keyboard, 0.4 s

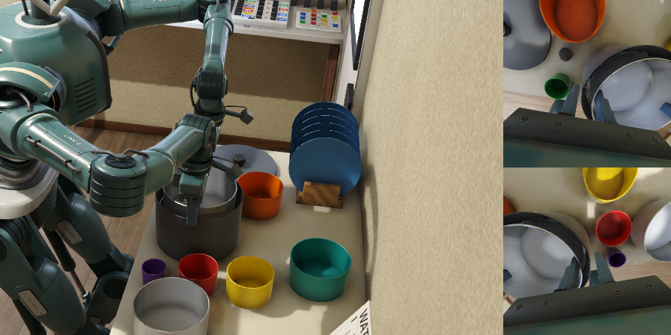R -47 941 1201, 0 100 2, -8 2 -100, 29. L -30 942 1383, -1 100 -4, -9 -4 -100, 28. Base. Camera 1081, 5 56 83, 100 -8 0

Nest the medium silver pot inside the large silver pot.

R> a1 f31 x2 L> d1 f31 x2
